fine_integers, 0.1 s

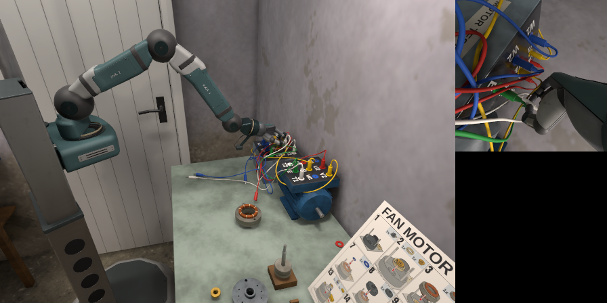R 672 -405 163, 31 -87 -38, 94 34 -4, 1, tips 18 36 106, 18 57 108, 6 46 62. Base. Camera -112 -967 657, 56 67 -49, 75 -66 -3
67189,-40518,16339,11578,17017,-8180,69,1781,3553,10627,1840,5677,10826,648,4567,6227,0,0,0

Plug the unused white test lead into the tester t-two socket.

67084,-40356,16328,11204,16896,-8462,0,1882,4553,10127,2040,4677,10226,649,4570,6220,4,0,5
